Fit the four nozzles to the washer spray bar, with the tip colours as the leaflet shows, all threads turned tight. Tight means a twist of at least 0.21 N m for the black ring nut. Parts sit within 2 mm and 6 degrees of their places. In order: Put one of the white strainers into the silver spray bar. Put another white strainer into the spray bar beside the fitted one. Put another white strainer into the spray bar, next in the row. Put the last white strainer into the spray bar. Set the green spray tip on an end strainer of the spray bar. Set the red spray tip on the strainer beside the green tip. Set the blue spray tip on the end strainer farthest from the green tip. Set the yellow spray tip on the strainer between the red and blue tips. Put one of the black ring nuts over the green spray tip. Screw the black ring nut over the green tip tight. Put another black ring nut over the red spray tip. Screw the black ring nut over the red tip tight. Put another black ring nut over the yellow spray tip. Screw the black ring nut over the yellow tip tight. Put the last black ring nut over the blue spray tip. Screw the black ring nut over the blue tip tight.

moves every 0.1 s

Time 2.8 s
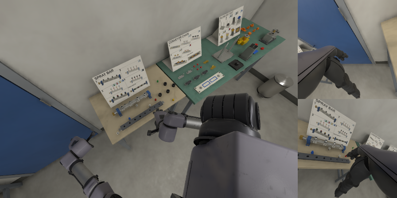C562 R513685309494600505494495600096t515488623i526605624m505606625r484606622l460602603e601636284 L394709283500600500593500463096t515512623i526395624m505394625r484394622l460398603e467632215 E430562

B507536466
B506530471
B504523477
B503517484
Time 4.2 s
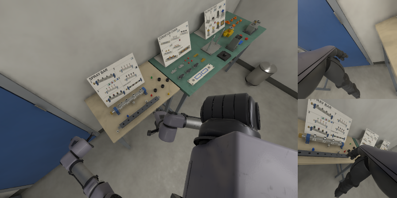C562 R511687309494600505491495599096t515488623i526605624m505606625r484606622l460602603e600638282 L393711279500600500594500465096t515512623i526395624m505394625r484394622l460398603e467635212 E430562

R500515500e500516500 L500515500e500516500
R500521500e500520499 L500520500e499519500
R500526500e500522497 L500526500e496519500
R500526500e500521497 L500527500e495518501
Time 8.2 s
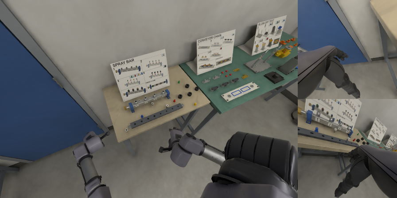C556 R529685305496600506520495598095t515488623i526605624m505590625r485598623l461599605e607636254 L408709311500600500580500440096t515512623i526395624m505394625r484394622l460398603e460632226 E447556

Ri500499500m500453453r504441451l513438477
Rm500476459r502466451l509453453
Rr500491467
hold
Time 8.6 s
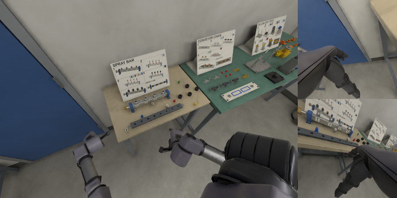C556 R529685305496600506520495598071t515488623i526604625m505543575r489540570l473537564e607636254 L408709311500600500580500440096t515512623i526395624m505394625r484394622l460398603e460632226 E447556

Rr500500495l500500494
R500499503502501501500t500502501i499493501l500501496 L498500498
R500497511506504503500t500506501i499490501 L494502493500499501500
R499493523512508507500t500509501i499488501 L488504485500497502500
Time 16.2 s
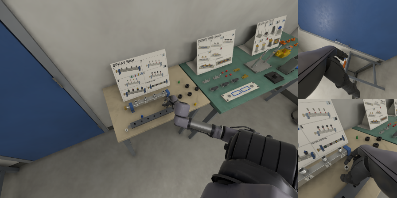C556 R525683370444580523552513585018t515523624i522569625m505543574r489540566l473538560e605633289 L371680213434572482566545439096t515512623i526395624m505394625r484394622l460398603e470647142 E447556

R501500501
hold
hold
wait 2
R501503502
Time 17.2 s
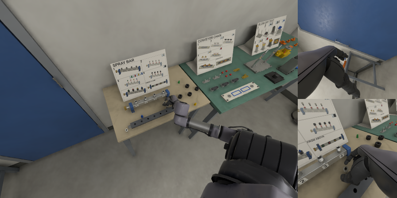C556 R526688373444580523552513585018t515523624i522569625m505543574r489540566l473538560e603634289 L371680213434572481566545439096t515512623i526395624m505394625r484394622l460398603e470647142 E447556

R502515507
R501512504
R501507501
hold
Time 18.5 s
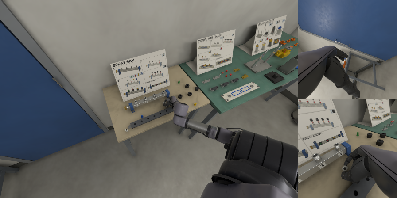C556 R527693375444580523552513585008t515530624i522564626m505543574r489540566l473538560e600637288 L371680213434572481566545439096t515512623i526395624m505394625r484394622l460398603e470647142 E447556

Rt500504500i500495500
Rt500502500i500497500
Rt500504499i500496499m500500499r500500499
Rt500508497i499492497m500500497r500500497l500500498
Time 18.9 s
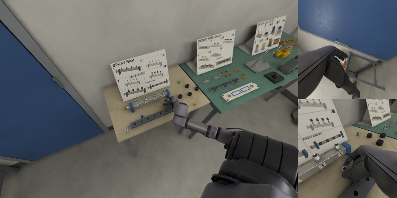C556 R527693375444580523552513585005t515532625i522561626m505543574r489540566l473538560e600637288 L371680213434572481566545439096t515512623i526395624m505394625r484394622l460398603e470647142 E447556

R500499500t501511496i499489496
R500493500m500500497r500500497l500500497
R499485500500499500500t503511497i499489496m500500497r500500497
R494472500500498500500m500500497l500500498
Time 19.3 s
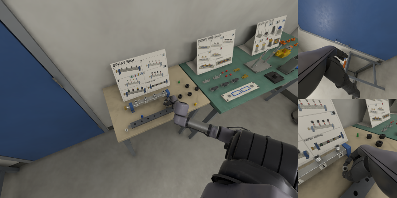C556 R527691375444580523552513585003t514534624i522560625m505543571r489540563l473538557e602635290 L371680213434572481566545439096t515512623i526395624m505394625r484394622l460398603e470647142 E447556

R486462499500498499500m500500497r500500497l500500498
R471464497500497499500
R457471495500496500500m500500497r500501497l500500498
R449483494500497501500
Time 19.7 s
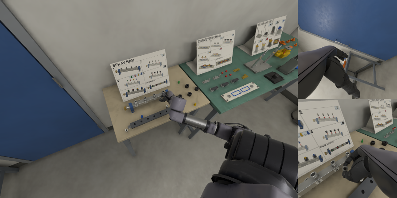C556 R516676374443580520548512587003t514534624i522560625m505544567r489540559l473538555e597637293 L371680213434572481566545439096t515512623i526395624m505394625r484394622l460398603e470647142 E447556

R445490494500497500500m500500497r500501498l500501498
R444495494500496500500
R446496494500496500500m500501498r500501498l500501498
R456497495500497500500
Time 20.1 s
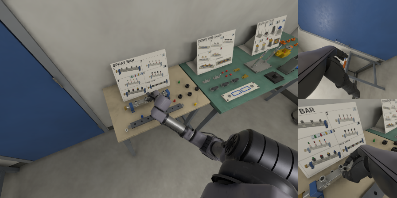C556 R492672371442580517543512589003t514534624i522560625m505544564r488542557l473539552e567651285 L371680213433572481566545439096t515512623i526395624m505394625r484394622l460398603e470647142 E447556

R465498496500498500500
R477499497m500501499r500501500l500501499
R486499498
R494500499
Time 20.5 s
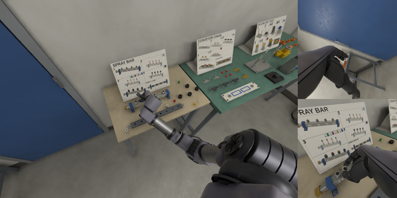C555 R490670366442580516542512590004t514534624i522560625m505545563r488543556l472539551e562651278 L379678210433572482565545439096t515512623i526395624m505394625r484394622l460398603e478645138 E447556

R498500500500499500500
hold
hold
R500500500
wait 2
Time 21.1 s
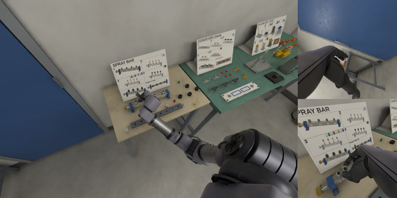C556 R480672370442580515541512590004t514534624i522560625m505545563r488543556l472540551e553653282 L371680213434572481566545439096t515512623i526395624m505394625r484394622l460398603e470647142 E447556

R494500501t504511497l500501500
R488500502499500500500
R485501503
R485502504499500499500
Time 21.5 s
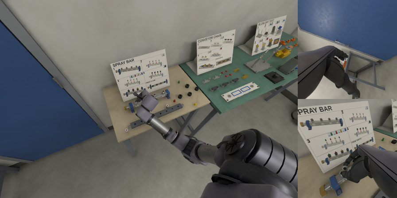C556 R476672371442580515541513590004t515533624i522560625m505545563r488543556l472540551e548652283 L371680213434572481566545439096t515512623i526395624m505394625r484394622l460398603e470647142 E447556

R490504503
R494504502
R498507500
R499508500
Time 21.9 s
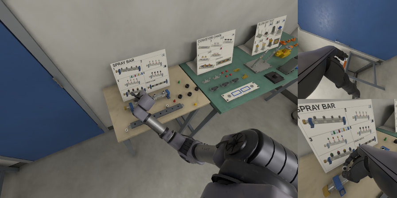C556 R473673371443581514541513590004t515533624i522560625m505545563r488543556l472540551e545652283 L371680213434572481566545439096t515512623i526395624m505394625r484394622l460398603e470647142 E447556

R500509500
R500509500
R501510499
R500509499
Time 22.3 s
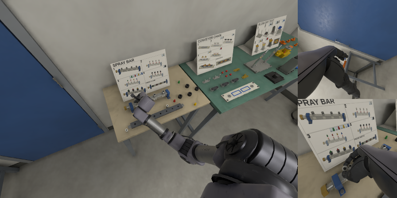C556 R473678371443581514541513590004t515533624i522560625m505545563r488543556l472540551e545652282 L371680213434572481566545439096t515512623i526395624m505394625r484394622l460398603e470647142 E447556

R500507500
R500505500
R500503500
hold
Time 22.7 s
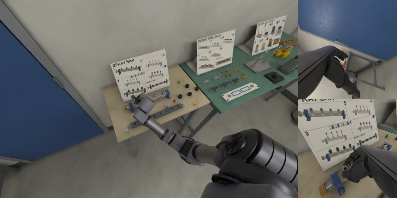C556 R473680371442581514541513590004t515533624i522560625m505545563r488543556l472540551e545652282 L371680213434572481566545439096t515512623i526395624m505394625r484394622l460398603e470647142 E447556

hold
Rt501505499i499494498
Rt500501500i500500501
Rt500499500i500501500
hold
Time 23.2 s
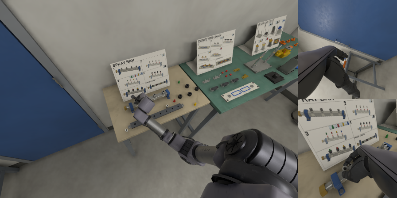C556 R473680371442581514541513590006t515532624i522561626m505545563r488543556l472540551e545652282 L371680213434572481566545439096t515512623i526395624m505394625r484394622l460398603e470647142 E447556

Rt500499499i500501499
Rt500499500
Rt500496500i500504500
Rt500497500
Rm500500501r500500501l500500501
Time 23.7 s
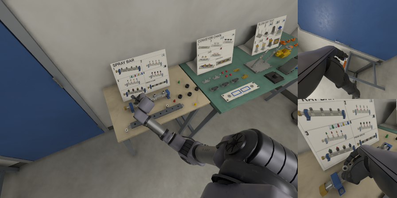C556 R473680371443581514541513590011t515529624i522565625m505545563r488543556l472540551e545652282 L371680213434572481566545439096t515512623i526395624m505394625r484394622l460398603e470647142 E447556

Rm500499505r500498505l500499504
Rt500499500m500498507r500499505l501497505
Rm500498508r500499505l501498506
Rm500500506r500499505
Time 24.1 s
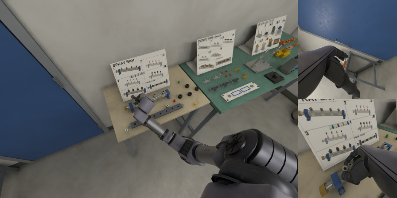C556 R473680371443581514541513590011t515528624i522566626m505543569r488542561l473538556e545652282 L371680213434572481566545439096t515512623i526395624m505394625r484394622l460398603e470647142 E447556

Rm500500504l500500503
Rr500499503
R500497500t500496500i500504500m500500502
R500490499m500500501
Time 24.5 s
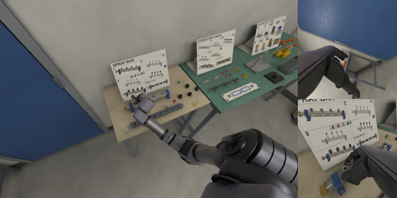C556 R473679371443581514541513590014t515526624i522568626m505543574r489540565l473538559e545652282 L371680213434572481566545439096t515512623i526395624m505394625r484394622l460398603e470647142 E447556

R499483492500495500500r500500501
R496478480500486500500l500500501
R494484468500477500500
R491497457500470501500
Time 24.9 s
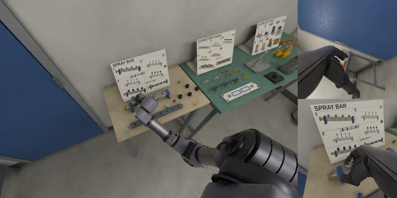C555 R480670357441581501519513597018t515524624i523570626m505543574r489540566l473538560e557651275 L379678210434572482565545439096t515512623i526395624m505394625r484394622l460398603e478645138 E447556

R489508451499466501500
R489514449499465501500
R489514451500465501500
R488515451500465501500
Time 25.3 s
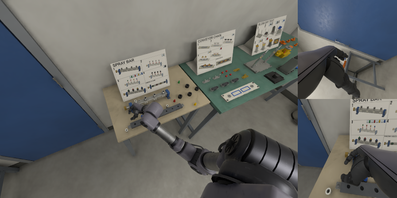C556 R467678338448580472469513594018t515524624i523570626m505543574r489540566l473538560e556654272 L371680213434572481566545439096t515512623i526395624m505394625r484394622l460398603e470647142 E447556

R489514456500469501500
R491512462499474501500
R494509472499480500500
R496505484500488500500
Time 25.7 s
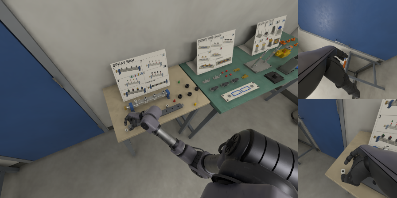C556 R464682324459580457441513580018t515524624i523570626m505543574r489540566l473538560e556655269 L371680213434572481566545439096t515512623i526395624m505394625r484394622l460398603e470647142 E447556

R497503492500493500500
R499502496
R500501498
hold
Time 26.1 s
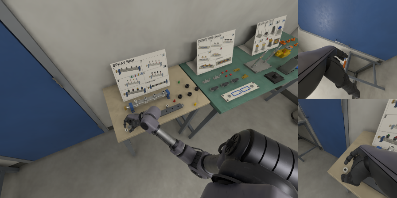C556 R463682322462580454436512576018t515524624i523570626m505543574r489540566l473538560e555655269 L371680213434572481566545439096t515512623i526395624m505394625r484394622l460398603e470647142 E447556

hold
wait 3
R498503501
R496507501
R494513502
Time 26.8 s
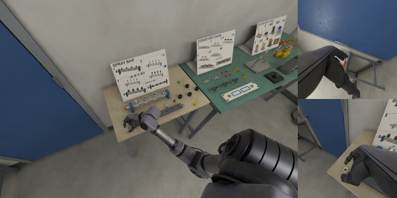C556 R462684322462580454436513576018t515524624i523570626m505543574r489540566l473538560e555655269 L371680213434572481566545439096t515512623i526395624m505394625r484394622l460398603e470647142 E447556

R493517502
R494517502500499501500
R496514502
R498511501500500500500
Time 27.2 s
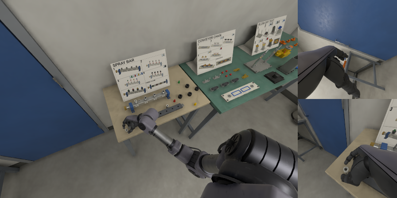C556 R460691323461580454435512575018t515524624i523570626m505543574r489540566l473538560e553655269 L371680213434572481566545439096t515512623i526395624m505394625r484394622l460398603e470647142 E447556

R499507500
hold
hold
hold
Rt500502501i499497500
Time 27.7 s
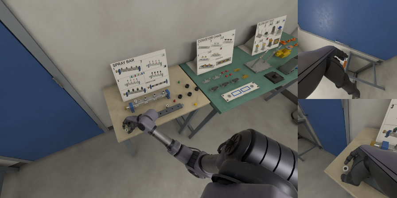C556 R460693323461580454435513575018t515524624i523570626m505543574r489540566l473538560e552655269 L371680213434572481566545439096t515512623i526395624m505394625r484394622l460398603e470647142 E447556

Rt500504501i499495500
hold
Rt500506500i499495500
Rt500506500i499495500
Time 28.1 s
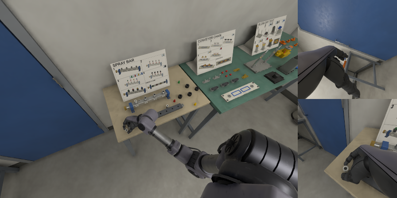C556 R460693323461580454435513575011t515528625i522565626m505543574r489540566l473538560e552655269 L371680213434572481566545439096t515512623i526395624m505394625r484394622l460398603e470647142 E447556

Rt500505500i499495500
Rt500505500i499495500
Rt500506500i499494500
Rt501505498i500496498r500500499l500500499
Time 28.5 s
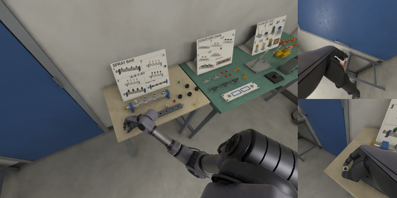C556 R460692323461580454435513575004t515533625i522560626m505543574r489540566l473538560e552655269 L371680213434572481566545439096t515512623i526395624m505394625r484394622l460398603e470647142 E447556

Rt501508497i499492497m500500497r500500497l500500498
Rt501510496i499490495l500500497
Rm500500497r500500497
R500497500t502510497i499489496m500500497r500500497l500500498
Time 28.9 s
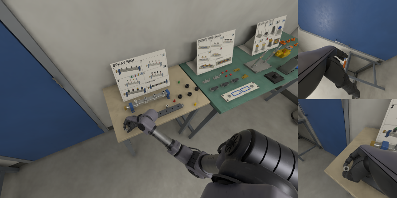C556 R460693323461580454435513575002t513534624i522559625m505543571r489540563l473538557e552655269 L371680213434572481566545439096t515512623i526395624m505394625r484394622l460398603e470647142 E447556

R500492500t503511497m500500497l500500498
R501482502m500500497r500500497l500500498
R503470506m500500497r500500497l500500498
R507463513500501500500i499489496m500500497l500501498
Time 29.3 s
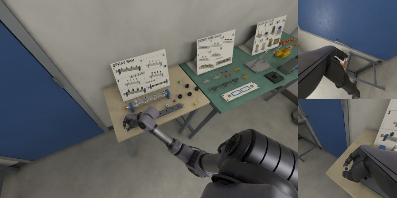C556 R460687323461580454436512575002t514534624i522559625m505544568r489540560l473538555e553655271 L371680213434572481566545439096t515512623i526395624m505394625r484394622l460398603e470647142 E447556

R512462522m500500497r500501497l500501498
R517468531
R521479539500501500500m500501498l500501498
R524488544m500501498r500501499
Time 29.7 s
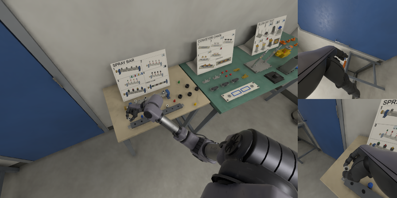C556 R467672336461580455437512576002t514534624i522559625m505544565r488541557l473539553e562651287 L371680213434572482566545439096t515512623i526395624m505394625r484394622l460398603e470647142 E447556

R526494545
R526497546500501500500
R525497545
R525498545500502500500
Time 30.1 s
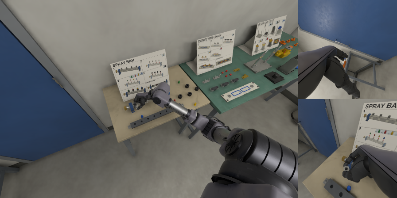C556 R478670356461580455438513577002t514534624i522559625m505545563r488542556l472540552e576640306 L371680213434573482566545439096t515512623i526395624m505394625r484394622l460398603e470647142 E447556

R525498546
R525499545
R524501542500501500500t504511497r500501500l500501499
R521503538
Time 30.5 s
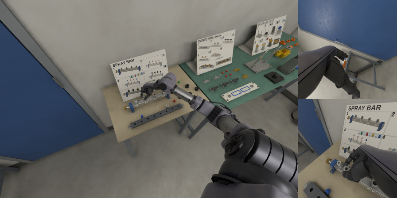C556 R489670375460580455439513578002t514534624i522559625m505545563r488542556l472540551e581629318 L371680213434572482566545439096t515512623i526395624m505394625r484394622l460398603e470647142 E447556

R517504530501501500500
R512505522501501500500
R508504513
R504502507
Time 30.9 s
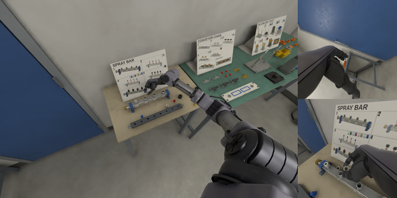C556 R494671385459580456439512579003t515534624i522559625m505545563r488543556l472541551e579626322 L371680213434572482566545439096t515512623i526395624m505394625r484394622l460398603e470647142 E447556

R502502503
hold
hold
hold
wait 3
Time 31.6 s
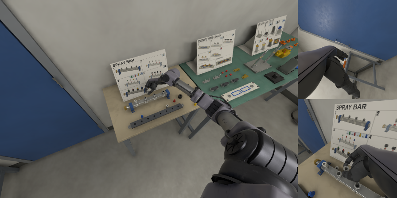C556 R495672386459580456440512579003t515534624i522559625m505545563r488543556l472541551e579626323 L371680213434572481566545439096t515512623i526395624m505394625r484394622l460398603e470647142 E447556

R496500496500500499500
R492500491
R489501487500500498500
R489502487500500498500
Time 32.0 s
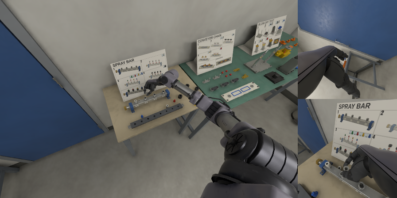C556 R492672383461581456440513579003t515534624i522559625m505545563r488543556l472541551e578628321 L371680213434572481566545439096t515512623i526395624m505394625r484394622l460398603e470647142 E447556

R491503490
R495505494
R499507498
R500509500
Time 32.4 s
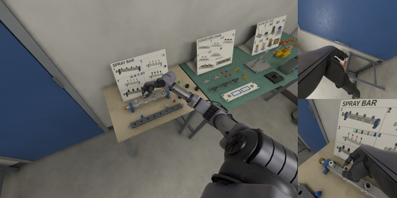C556 R489674380461581456440514579003t515534624i522559625m505545563r488543556l472541551e576630319 L371680213434572481566545439096t515512623i526395624m505394625r484394622l460398603e470647142 E447556

R500509500
R500509500
R500509500
R500509500
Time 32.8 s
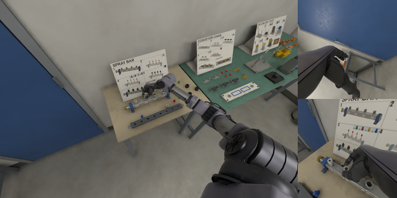C556 R489678380461581456440514579002t515534624i521559625m505545563r488543556l472541551e575632318 L371680213434572481566545439096t515512623i526395624m505394625r484394622l460398603e470647142 E447556

R500507500
R500505501
hold
hold
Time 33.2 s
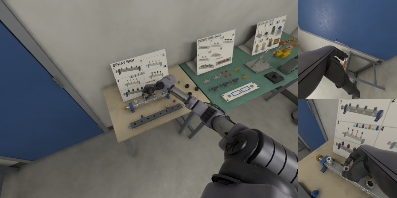C556 R489680380461581456440514579003t515534624i521559625m505545563r488543556l472541551e574633317 L371680213434572481566545439096t515512623i526395624m505394625r484394622l460398603e470647142 E447556

hold
Rt501506498i500495498
Rt500499500i500499500
Ri500501500
hold
Rt500499500i500501500
Ri500501500
Rt500496500i500505500
Rt500496500
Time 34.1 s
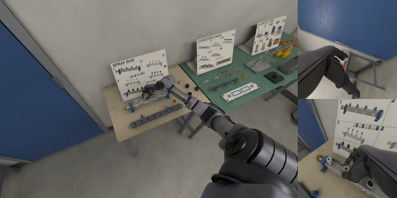C556 R489680380461581456440514579007t515531625i522562625m505545563r488543556l472541551e573633317 L371680213434572481566545439096t515512623i526395624m505394625r484394622l460398603e470647142 E447556

Ri500503500m500499503r500499502l500499502
Ri500501500m500500506r500498506l500499504
Rm500498507r500497507l500499504
Rm500500506r500498506l500499505
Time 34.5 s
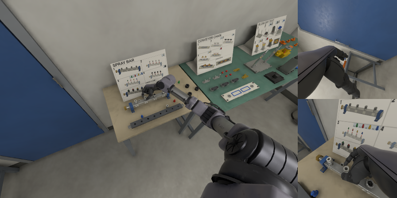C556 R489680380461581456440514579012t515528624i522565625m505544568r489541561l472540554e573633317 L371680213434572481566545439096t515512623i526395624m505394625r484394622l460398603e470647142 E447556

Ri500501500m500500505r500499504l500499504
Rr500500503l500499504
Rm500500502l500499503
R500497500t500496500i500504500m500500501
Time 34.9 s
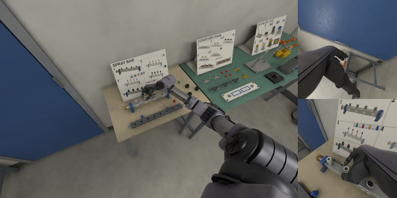C556 R489680380461581456440514579012t515527624i522566625m505544573r489540566l473538559e573633317 L371680213434572481566545439096t515512623i526395624m505394625r484394622l460398603e470647142 E447556

R500491499m500500501
R507486497500504499500
R518484494500512499500
R529486489500520500500
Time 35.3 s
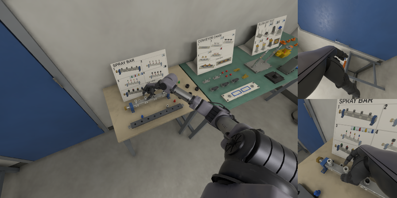C555 R502673375458582460447514584018t515524625i522569625m505544574r489540566l473538560e591628312 L379678210434572482565545439096t515512623i526395624m505394625r484394622l460398603e478645138 E447556

R536492484500527501500
R538496482500531501500
R537499480500532501500
R537501481501532501500
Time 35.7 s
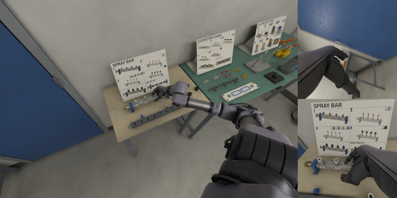C556 R508672373446582481486514598018t515523624i522569625m505544574r489540566l473538560e605619311 L371680213434573482566545439096t515512623i526395624m505394625r484394622l460398603e470647142 E447556

R537505481501532502500
R535510482501531502500
R533514484501531501500
R528517486500528500500
